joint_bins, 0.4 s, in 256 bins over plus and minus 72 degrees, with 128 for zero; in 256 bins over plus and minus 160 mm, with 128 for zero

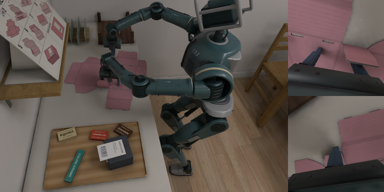R joints 96 28 -118 61 98 -75 -61, 594 -279 36, 2 -17 -98, -100 -4 -1, 0. L joints 82 5 -95 56 91 -76 -37, 556 -10 16, 1 -12 -99, 100 4 0, 84. Torso joints 335. Base. Camera 308 908 953, 3 -67 -74, -99 -11 6

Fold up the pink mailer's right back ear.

134 126 125 130 132 126 130 0 128 128 128 128 128 128 128 194 127 128 128 128
